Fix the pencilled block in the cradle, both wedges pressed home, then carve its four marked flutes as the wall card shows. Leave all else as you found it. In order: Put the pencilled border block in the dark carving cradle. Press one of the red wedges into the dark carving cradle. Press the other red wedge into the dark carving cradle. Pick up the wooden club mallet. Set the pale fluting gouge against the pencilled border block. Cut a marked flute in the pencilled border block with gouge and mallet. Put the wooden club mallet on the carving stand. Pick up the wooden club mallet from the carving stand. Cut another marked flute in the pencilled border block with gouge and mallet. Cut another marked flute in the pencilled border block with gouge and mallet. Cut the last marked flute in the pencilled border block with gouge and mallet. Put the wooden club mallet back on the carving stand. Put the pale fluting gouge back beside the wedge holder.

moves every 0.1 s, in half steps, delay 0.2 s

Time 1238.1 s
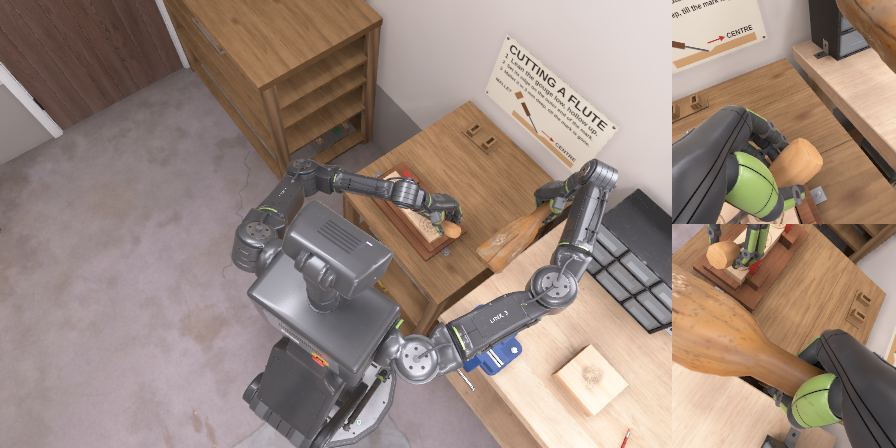C565 R631800392521591465442540571000t515546621i522548625m505542622r488547622l473547608e604751326 L573826397524592468416503446032t516479624i520431626m503433625r488437621l473434609e468799424

Lt502462486m501509497
hold
hold
R468530551509510504500
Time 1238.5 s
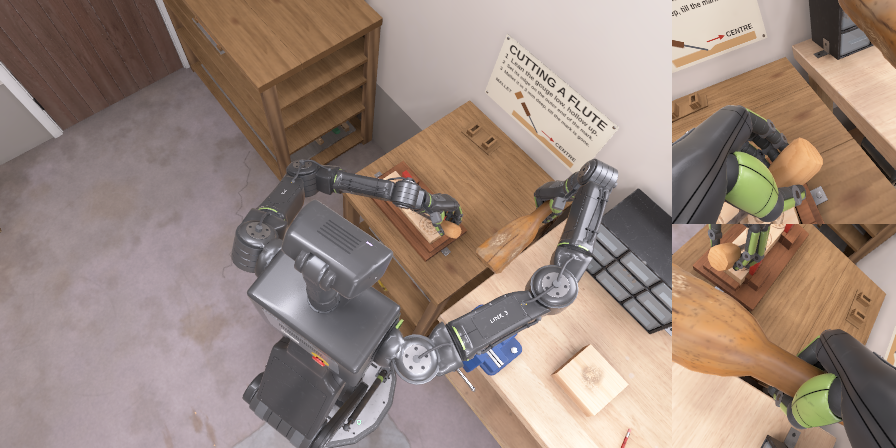C565 R631800392521591465442540571000t515546621i522548625m505542622r488547622l473547608e604751326 L573827398524592468416503446032t516479624i520431626m503433625r488437621l473434609e468799423

R442566604519522506500 L496498497
R421582624522532502500
R430560594518532499500e490530524
R492494498500500504500e502498499
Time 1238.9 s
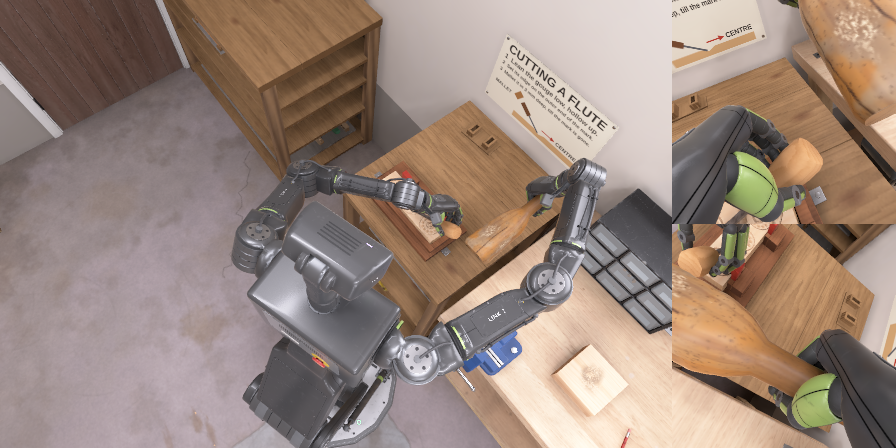C565 R626807403518594471447534578000t515546621i522548625m505542622r488547622l473547608e603755331 L573827397524592468416503447032t516479624i520431626m504432625r488437621l473434609e468799423

R564424404481470508500t508536479i495467477e502470492 Lt509461486i501518494r501506498
R592404375477464508500e496462500 Lt510460485
R555436416484476509500i495464475
R512476471
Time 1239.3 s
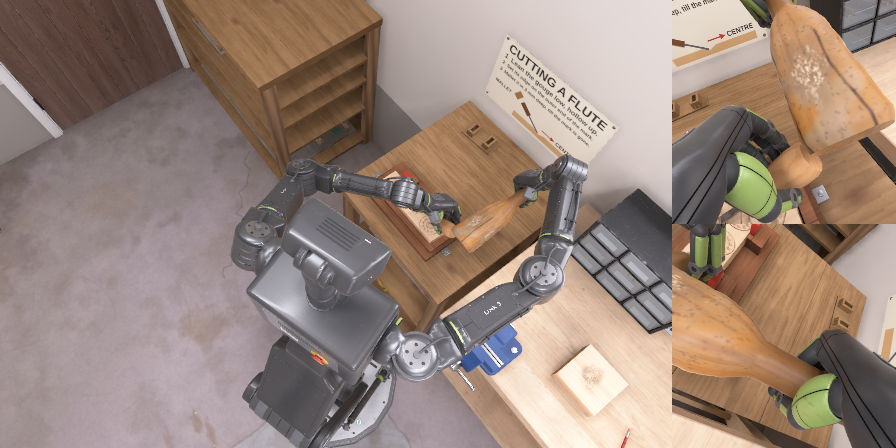C565 R625808406519594471446534577000t515545621i522548625m505542621r488547622l473547608e602756332 L572828398524591468416503447032t513479624i520432625m504432625r488436621l473434609e468799423

hold
R489494501495500503500 L494498506t504462486i499521493
hold
R491494491
